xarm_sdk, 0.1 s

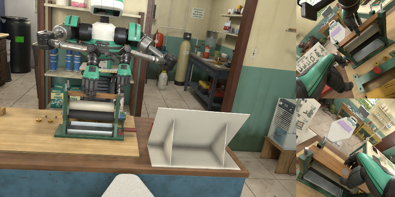R 575 -1 231, 2 0 -100, 100 3 2, 37, tips 15 22 125, 21 75 127, 5 74 125, -12 72 120, -26 67 109. L 416 129 224, 1 0 -100, -100 0 -1, 56, tips 15 -12 124, 24 -82 125, 6 -83 125, -10 -40 66, -21 -39 60. Base. Camera 1789 88 630, -94 14 -31, 11 99 12
right.set_servo_cartesian([575.1, -0.7, 231.1, 179.1, -0.2, 91.5])
right.set_gripper_position(330)
right.move_thumb(14.8, 22.4, 124.8)
right.move_index(20.8, 75.0, 126.7)
right.move_middle(4.6, 74.3, 125.1)
right.move_ring(-12.0, 71.7, 120.2)
right.move_little(-26.5, 66.8, 108.6)
left.set_servo_cartesian([415.6, 128.9, 224.1, -179.7, -0.2, -89.8])
left.set_gripper_position(494)
left.move_thumb(15.0, -11.6, 124.3)
left.move_index(23.5, -82.3, 125.4)
left.move_middle(6.5, -82.6, 125.0)
left.move_ring(-9.7, -39.9, 66.3)
left.move_little(-21.4, -39.0, 59.5)
base.move(0.0, 0.0, 0.0)

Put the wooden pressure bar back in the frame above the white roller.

right.set_servo_cartesian([574.8, -0.7, 229.5, 179.2, -0.1, 91.4])
right.set_gripper_position(796)
right.move_thumb(13.8, -8.0, 123.9)
right.move_index(23.7, 103.0, 125.0)
right.move_middle(5.5, 99.4, 125.7)
right.move_ring(-10.5, 39.5, 75.8)
right.move_little(-20.3, 37.9, 74.1)
left.set_servo_cartesian([415.8, 128.8, 224.1, -179.7, -0.2, -89.8])
left.set_gripper_position(497)
left.move_thumb(15.3, -10.8, 124.0)
left.move_index(23.5, -82.4, 124.7)
left.move_middle(6.5, -82.8, 125.0)
left.move_ring(-9.8, -40.0, 66.4)
left.move_little(-21.2, -39.0, 59.6)
